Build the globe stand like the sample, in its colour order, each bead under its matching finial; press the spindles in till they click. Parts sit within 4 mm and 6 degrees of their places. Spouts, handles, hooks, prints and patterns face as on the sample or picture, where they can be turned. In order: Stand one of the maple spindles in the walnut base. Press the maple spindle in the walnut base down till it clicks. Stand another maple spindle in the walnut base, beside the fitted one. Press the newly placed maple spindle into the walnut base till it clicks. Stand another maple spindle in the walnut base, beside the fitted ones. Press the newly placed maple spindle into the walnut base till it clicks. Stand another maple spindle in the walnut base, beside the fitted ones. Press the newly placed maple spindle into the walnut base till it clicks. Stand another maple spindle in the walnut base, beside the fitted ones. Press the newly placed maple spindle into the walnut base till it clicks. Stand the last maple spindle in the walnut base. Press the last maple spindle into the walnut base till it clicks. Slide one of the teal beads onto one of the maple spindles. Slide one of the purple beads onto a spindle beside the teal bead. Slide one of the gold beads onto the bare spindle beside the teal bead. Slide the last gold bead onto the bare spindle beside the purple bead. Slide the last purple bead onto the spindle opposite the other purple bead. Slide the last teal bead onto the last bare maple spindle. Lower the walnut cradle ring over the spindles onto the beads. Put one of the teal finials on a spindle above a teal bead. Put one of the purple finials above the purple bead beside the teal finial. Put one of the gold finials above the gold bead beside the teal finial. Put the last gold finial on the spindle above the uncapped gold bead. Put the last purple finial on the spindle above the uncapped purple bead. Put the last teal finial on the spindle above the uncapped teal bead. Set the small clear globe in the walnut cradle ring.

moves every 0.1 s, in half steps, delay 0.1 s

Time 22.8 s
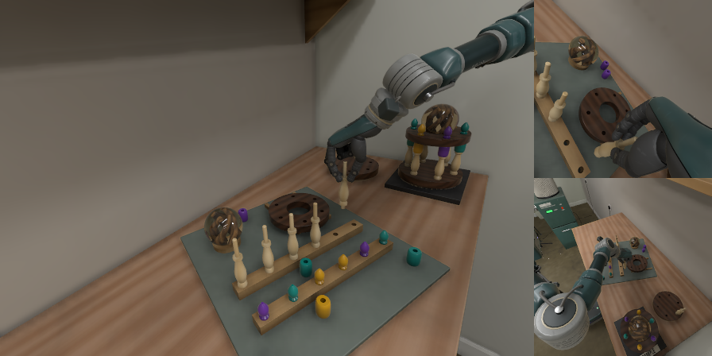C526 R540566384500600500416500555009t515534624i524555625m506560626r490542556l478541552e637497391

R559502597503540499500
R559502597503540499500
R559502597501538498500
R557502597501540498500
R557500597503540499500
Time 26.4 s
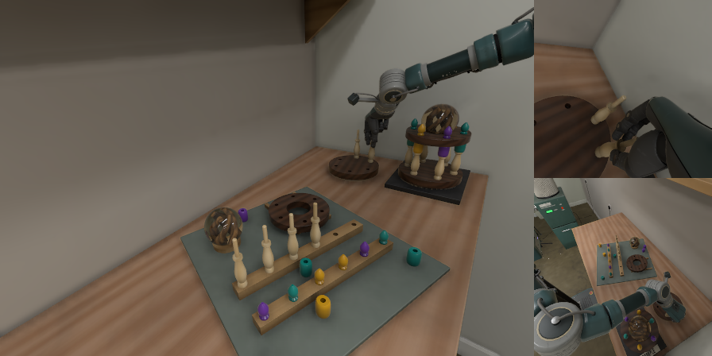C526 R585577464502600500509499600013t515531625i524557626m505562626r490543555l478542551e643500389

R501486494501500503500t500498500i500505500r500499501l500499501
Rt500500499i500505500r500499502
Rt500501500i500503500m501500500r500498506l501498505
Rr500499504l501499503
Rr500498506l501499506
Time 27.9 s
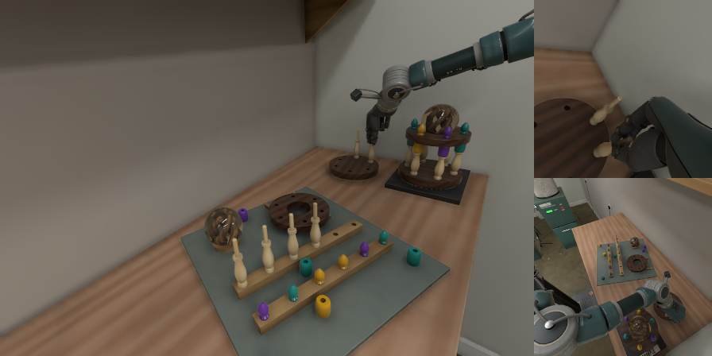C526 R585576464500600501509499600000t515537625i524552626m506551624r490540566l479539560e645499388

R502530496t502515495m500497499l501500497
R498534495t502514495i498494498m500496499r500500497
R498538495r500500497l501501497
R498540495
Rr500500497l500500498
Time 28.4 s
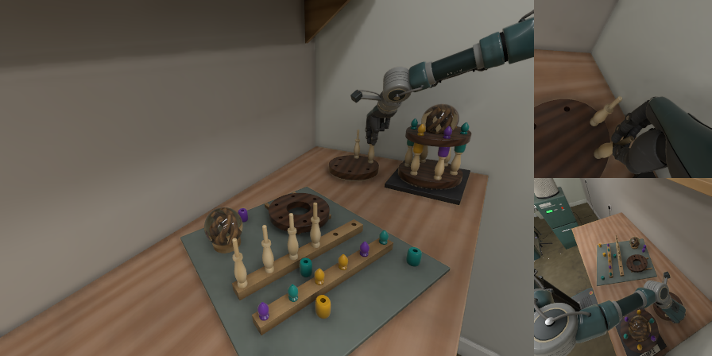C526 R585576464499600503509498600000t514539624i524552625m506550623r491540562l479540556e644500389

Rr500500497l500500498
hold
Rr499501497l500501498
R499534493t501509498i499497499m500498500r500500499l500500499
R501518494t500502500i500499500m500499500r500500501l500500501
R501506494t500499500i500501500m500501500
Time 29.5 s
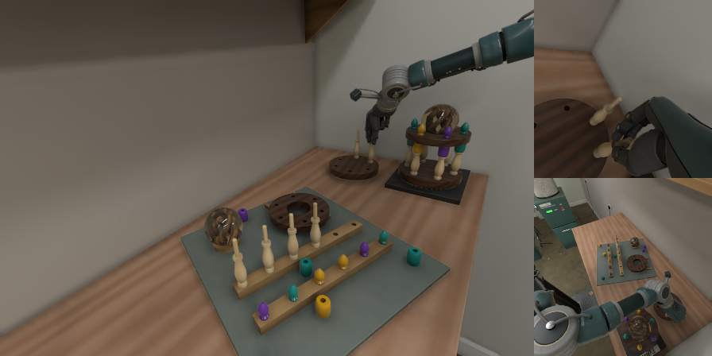C526 R585574464500600501509499600004t514535624i524555625m506553623r490540559l479540554e645499388

R499440488t501486500i500516500m500523501r500500504
R489438477t501491500m500513501r500500504l500500503
R475446460500494500500m500504501
R464466444500480500500r500500502
R457490432500466500500m500498500l500500501
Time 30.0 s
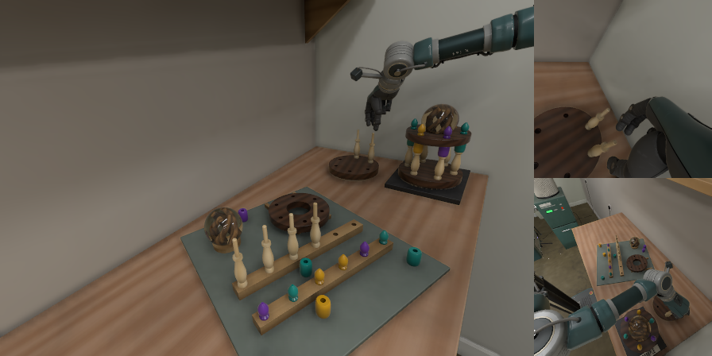C526 R583560460500600501507499600038t515521624i524573625m506575625r491540565l478540558e649496387

R447502418498462499500l501499502
R440506406498462499500
R436506400500462500500
R436506400500462500500
R438506401500462500500
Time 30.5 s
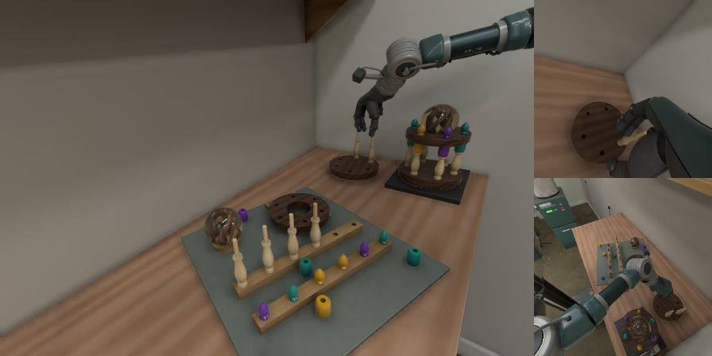C526 R569560440500600501477499597038t515520624i524573625m506573625r491540566l479539560e652496386

R435506402497462501500e488496508
R435506402499462502500e482496510
R435504402500464500500e477498511
R438506401500464500500e470502513
R438504401498462499500e467500514
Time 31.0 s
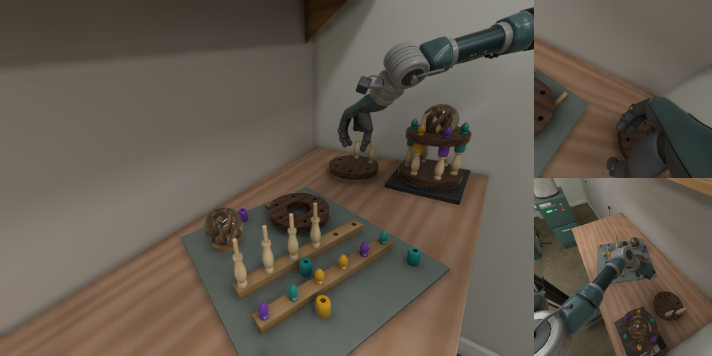C526 R553561415500600501447499585038t515520624i524573625m506573625r491540566l479539560e648496387

R438504401498462499500e458498514
R436506400500462500500e453500516
R435506402499462502500e447500515
R435506402499462502500e441500513
R438504401499464502500
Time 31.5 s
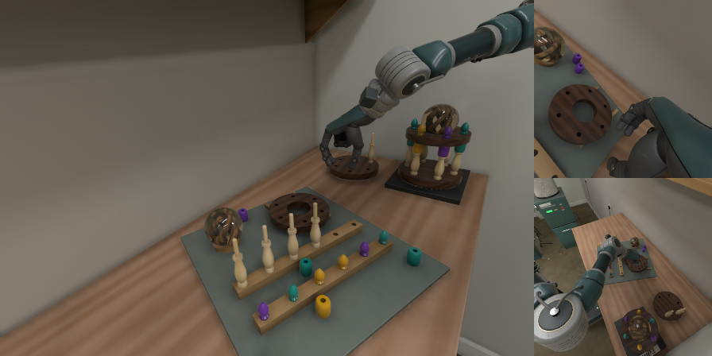C526 R538563391500600501422500563038t515520624i524573625m506573625r491540566l479539560e637496391

R438506401500464500500
R439506404500464500500
R444504412500466500500
R456502429497474501500
R470502451497482501500
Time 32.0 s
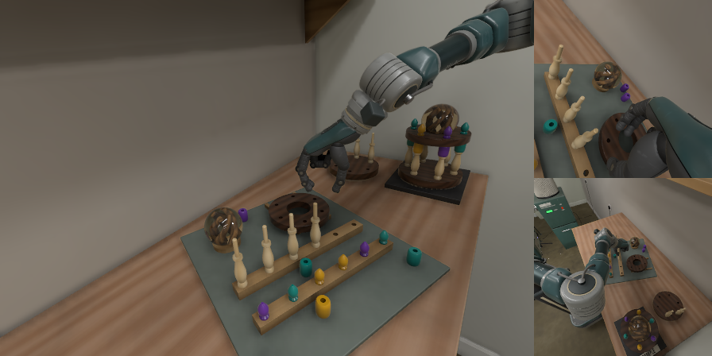C526 R522564368500600501407500536038t515520624i524573625m506573625r491540566l479539560e619497393

R487500476
R497500492
R501498498502500501500
hold
hold
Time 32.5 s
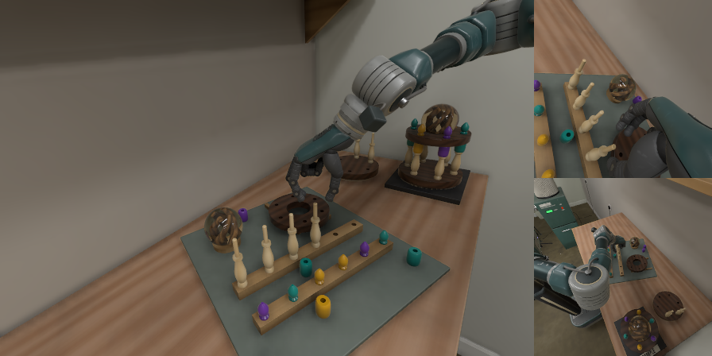C526 R519564362500600500404500528038t515520624i524573625m506573625r491540566l479539560e614497393

R500518496t500501500i500499500m500499500e496500500
R502536496t500505500i500496500m500495500
R501548498
R501548498t500504500i500496500m500495500
R501546498t500504500i500496500m500495500
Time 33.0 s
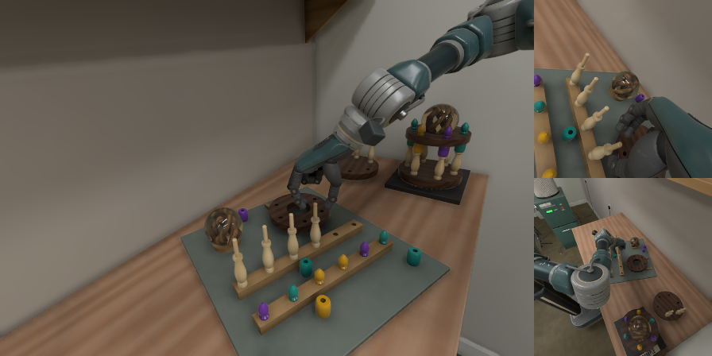C526 R519570362500600500404500528031t515524624i524570625m506569625r491540566l479539560e613499393

R502538496t500504500i500496500m500495500
R501522498t500504500i500496500m500495500
Rt500504500i500496500m500495500
Rt500504500i500496500m500495500
Rt499504500i500496500m500495500
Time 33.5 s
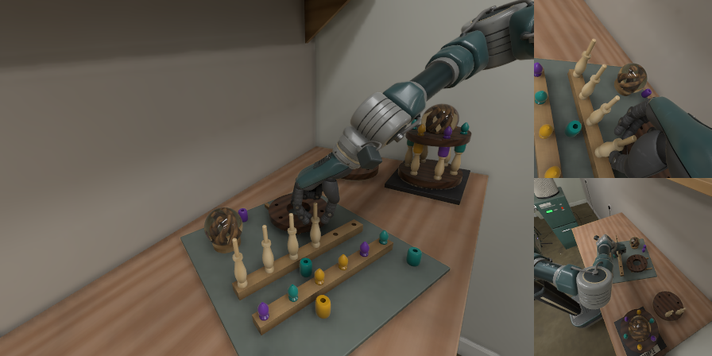C526 R519578362500600500404500528019t516529624i524564625m506562625r491540566l479539560e612503392

Rt499504500i500496500m500495500
R500500496t500499500i500496500m500501500
Ri500496500m500501499
Ri500495500
Rt500505499i499500500m500498500
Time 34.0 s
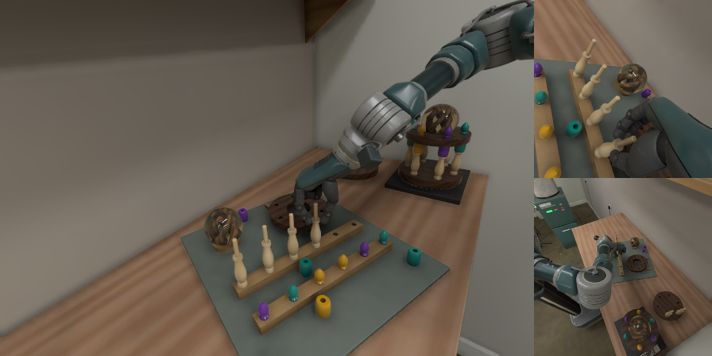C526 R519578362500600500404500528014t515530625i524559625m506560625r491540566l479539560e612503392

Rt500510498i499499499m500496499r499500499l500500498
Rr500500497
R501500498i500497499m500495498l500500497
Rt500509498i499496499m500494498r500500497
Rt500509497r500500497l501501498
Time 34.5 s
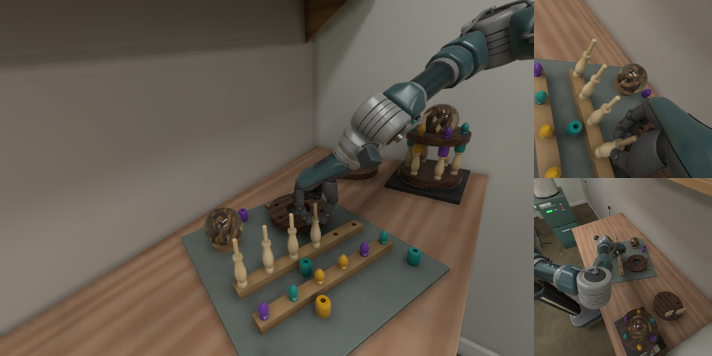C526 R519578362500600500404500528011t515533624i524558625m507559625r490540563l479539557e612503392

Rl501501498
Rm499494497r500500497l501501498
Rl500500498
R501492498r500501497l500500498
R501480498
R501466498l500501498
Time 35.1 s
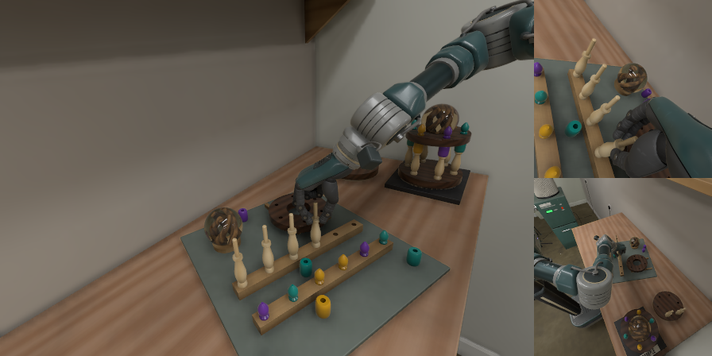C526 R519578362500600500404500528011t515533624i523558625m506559625r491540559l479540553e612503392

R501458498r499501498
R505456509503502499500
R512456527503508499500
R522466552500516500500r500502499l500501499
R529480575500528500500
